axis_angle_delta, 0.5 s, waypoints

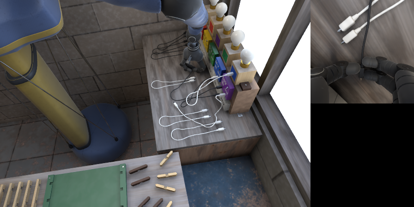R 740 -278 782, 5 4 -100, -63 78 0, 4, tips 0 -15 158, 15 9 159, -15 13 159. Camera 297 -1047 1683, 14 57 -81, 93 -36 -10

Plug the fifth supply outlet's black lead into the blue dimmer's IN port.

position: -0.5 -0.4 4.3; rotation: -0.11 -0.10 -0.99 5.8; gripper: 0.1; thumb: 0.0 1.7 -1.0; index: 0.0 -1.4 -0.7; middle: 0.0 -1.4 -0.7
